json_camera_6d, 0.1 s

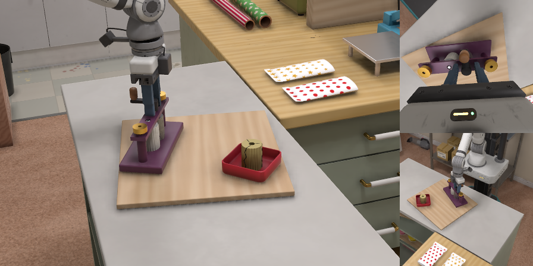R -100 -59 1408, 5 88 47, 21 -47 86, 38. Camera 708, -4 -88 -47
{"arm": {"position": [-0.100, -0.059, 1.408], "rotation": [-0.977, -0.050, 0.206, 0.205, -0.466, 0.860], "gripper": 0.038}}

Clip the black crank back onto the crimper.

{"arm": {"position": [-0.100, -0.076, 1.399], "rotation": [-0.977, -0.050, 0.206, 0.206, -0.466, 0.861], "gripper": 0.038}}
